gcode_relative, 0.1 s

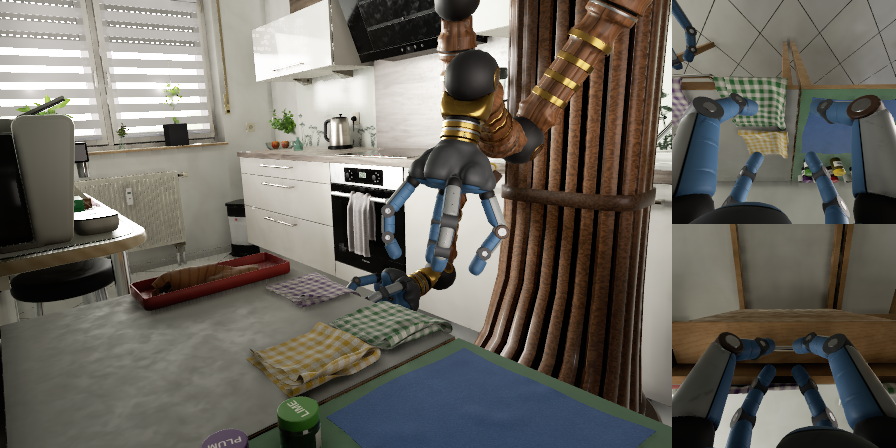R 591 -114 681, 100 0 -9, 7 70 71, 42, tips 0 -31 179, 31 0 179, 0 31 179, -31 0 179. L 644 166 886, 30 0 -95, -67 71 -21, 104, tips 0 62 179, 62 0 179, 0 -62 179, -62 0 179. Base. Camera 1173 630 1100, -58 -79 -22, -80 60 -5

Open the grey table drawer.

T1 G91 G1 X1.5 Y-0.1 Z-0.2 A0.0 B0.0 C0.0 S42.1
T2 G91 G1 X0.0 Y0.0 Z0.0 A0.0 B0.0 C0.0 S104.4
